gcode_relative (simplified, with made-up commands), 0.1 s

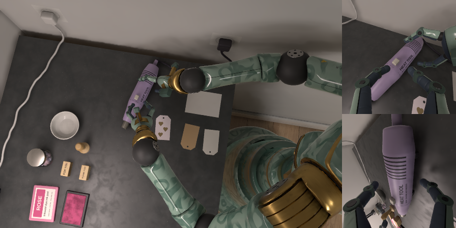R 474 217 45, 51 49 -71, -62 -36 -70, 58, tips 0 -35 97, 0 34 97. L 433 276 81, 75 -33 -57, -41 -91 0, 24, tips 0 18 96, 0 -17 97. Camera 223 310 954, 15 -10 -98, -58 -81 -1

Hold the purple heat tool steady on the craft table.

T1 G91 G1 X5.1 Y-2.3 Z-3.4 A0.0 B0.0 C0.0 S58.1
T2 G91 G1 X1.8 Y-1.2 Z-3.9
